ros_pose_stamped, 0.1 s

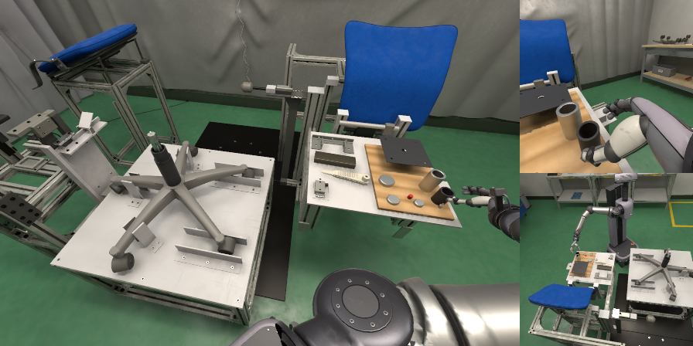R 74 -740 73, 76 -11 -65, -14 -99 0, 63, tips 13 2 105, 20 78 106, 5 77 105, -8 34 55. Base. Head -35 48. Camera 113 -48 580, 55 -38 -74, -57 -82 0
pose: {position: {x: 0.0739, y: -0.7398, z: 0.0729}, orientation: {x: 0.905, y: -0.066, z: 0.420, w: 0.031}}
gripper: {position: 0.0633}
thumb: {thumb_x: 0.0132, thumb_y: 0.0018, thumb_z: 0.1046}
index: {index_x: 0.0201, index_y: 0.0782, index_z: 0.1056}
middle: {middle_x: 0.0050, middle_y: 0.0772, middle_z: 0.1054}
ring: {ring_x: -0.0081, ring_y: 0.0337, ring_z: 0.0550}
base: {forward: 0.0000, left: 0.0000, turn_left: 0.000}
head: {pan: -0.612, tilt: 0.838}

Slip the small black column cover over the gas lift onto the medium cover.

pose: {position: {x: 0.0952, y: -0.7441, z: 0.0548}, orientation: {x: 0.905, y: -0.066, z: 0.420, w: 0.031}}
gripper: {position: 0.0571}
thumb: {thumb_x: 0.0132, thumb_y: 0.0068, thumb_z: 0.1046}
index: {index_x: 0.0201, index_y: 0.0762, index_z: 0.1056}
middle: {middle_x: 0.0050, middle_y: 0.0742, middle_z: 0.1054}
ring: {ring_x: -0.0081, ring_y: 0.0337, ring_z: 0.0551}
